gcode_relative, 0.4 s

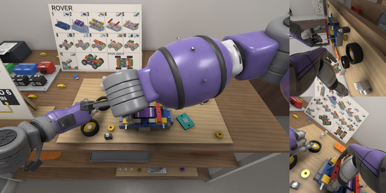R 436 49 887, 0 0 -100, 100 3 0, 57, tips 14 -2 125, 15 95 126, 7 45 63, -10 43 56. L 450 217 873, 83 22 -50, -26 97 0, 60, tips 15 4 124, 15 -98 125, 6 -44 74, -10 -40 66. Base. Head 0 50. Camera 178 0 1258, 64 0 -77, 0 -100 0

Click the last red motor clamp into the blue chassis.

T1 G91 G1 X0.3 Y0.1 Z-4.8 A0.0 B0.0 C0.0 S41.8
